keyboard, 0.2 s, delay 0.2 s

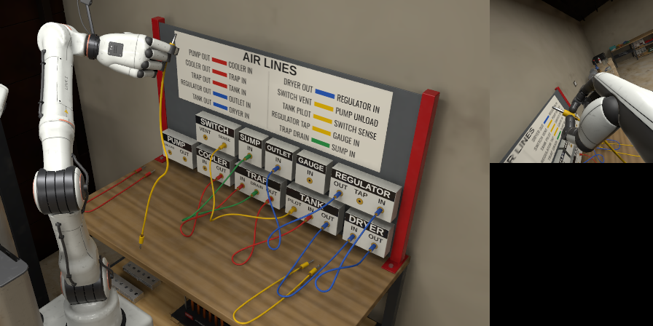R -197 509 1387, 69 37 62, 70 -15 -70, 0, tips 26 52 155, 26 80 157, 9 64 89, -14 62 79, -31 59 72. Base. Camera 1251, 0 53 85, 100 0 0

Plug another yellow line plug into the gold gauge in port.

-
